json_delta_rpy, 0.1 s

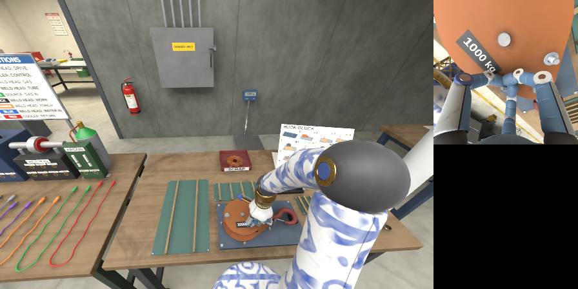R 371 -22 67, 1 0 -100, 47 -88 1, 4, tips 0 -10 130, 8 -2 129, 4 10 127. Base. Camera 29 153 743, 80 -1 -60, -1 -100 0

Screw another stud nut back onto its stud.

{"arm": {"rotation": {"roll": 0.2, "pitch": -0.1, "yaw": -2.4}, "grip": 0.00, "thumb": {"thumb_x": 0.0, "thumb_y": -8.6, "thumb_z": 5.8}, "index": {"index_x": 6.7, "index_y": 3.7, "index_z": 8.3}, "middle": {"middle_x": -6.0, "middle_y": 3.5, "middle_z": 7.8}}}
